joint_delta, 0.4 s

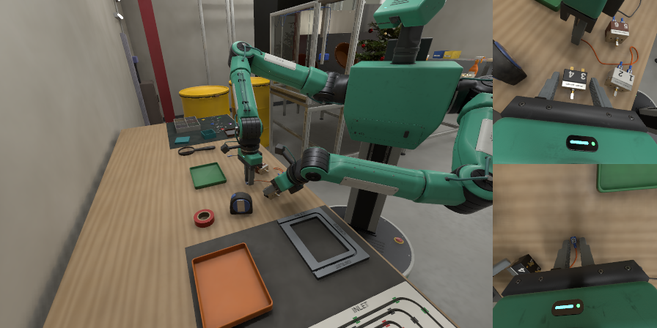R joints -49 124 26 113 98 -55 74, 518 -391 13, 5 -2 -100, -50 -86 -1, 18. L joints 68 -3 -73 73 -90 63 -40, 546 -273 37, -19 -67 -72, -96 27 0, 58. Torso joints 545. Camera 1108 10 479, -72 -50 -48, -55 83 -4

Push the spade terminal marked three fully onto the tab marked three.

R494501499498497505500499 L490499495493496492490500
